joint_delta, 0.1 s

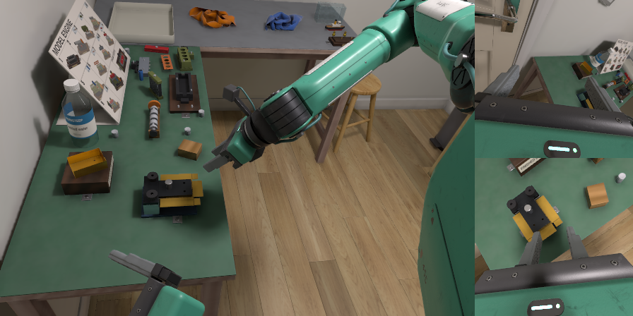R joints 1 80 -38 134 -162 57 75, 442 -383 849, 61 -5 -79, -8 -100 -1, 42. L joints 7 14 -44 139 -16 -75 -130, 470 28 985, 86 -31 -40, -17 -92 35, 110. Torso joints 656. Base. Camera 318 155 1379, 10 -72 -69, -97 -23 10

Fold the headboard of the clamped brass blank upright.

R396484606503496482463500 L501499500501500498499500 B500500500
